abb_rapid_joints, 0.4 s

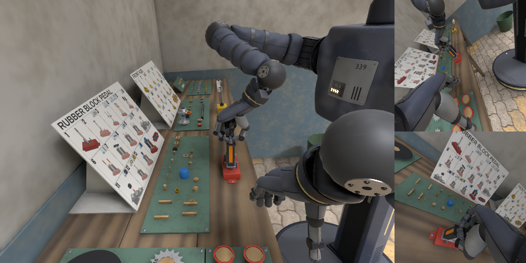R joints 106 20 -107 122 71 -99 134, 450 -72 118, 0 0 -100, 83 -56 0, 0, tips 16 36 106, 18 57 109, 6 44 64, -10 41 57, -21 40 52. L joints 53 48 -30 92 99 -102 -59, 497 265 140, 1 0 -100, 11 99 0, 96, tips 15 12 123, 21 -106 124, 4 -106 125, -13 -107 122, -28 -104 102. Torso joints 639. Base. Camera 708 494 447, -24 -87 -42, -95 30 -7
T_ROB_R: MoveAbsJ [106.1,20.5,-106.8,121.6,70.6,-98.8,133.9], vmax, fine, tool0;
T_ROB_R: g_MoveTo 0.0;
T_ROB_R: Set_thumb [15.9,36.1,106.3];
T_ROB_R: Set_index [18.4,56.7,108.5];
T_ROB_R: Set_middle [6.2,44.2,63.6];
T_ROB_R: Set_ring [-10.3,41.2,57.2];
T_ROB_R: Set_little [-21.4,40.4,52.0];
T_ROB_L: MoveAbsJ [52.6,48.1,-29.7,92.4,99.4,-102.4,-59.0], vmax, fine, tool0;
T_ROB_L: g_MoveTo 96.0;
T_ROB_L: Set_thumb [15.0,12.0,123.1];
T_ROB_L: Set_index [21.1,-105.7,124.2];
T_ROB_L: Set_middle [4.0,-106.2,125.3];
T_ROB_L: Set_ring [-12.6,-106.9,121.5];
T_ROB_L: Set_little [-28.2,-104.4,102.2];
Set_torso [638.9];
Set_base [0.0,0.0,0.0];

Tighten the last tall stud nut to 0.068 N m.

T_ROB_R: MoveAbsJ [107.9,30.3,-109.4,128.9,59.6,-82.3,109.0], vmax, fine, tool0;
T_ROB_R: g_MoveTo 5.3;
T_ROB_R: Set_thumb [15.9,31.0,107.4];
T_ROB_R: Set_index [18.4,61.1,107.8];
T_ROB_R: Set_middle [6.2,43.6,65.2];
T_ROB_R: Set_ring [-10.0,41.0,57.7];
T_ROB_R: Set_little [-20.7,39.7,52.5];
T_ROB_L: MoveAbsJ [52.6,48.0,-29.8,92.4,99.4,-102.5,-59.0], vmax, fine, tool0;
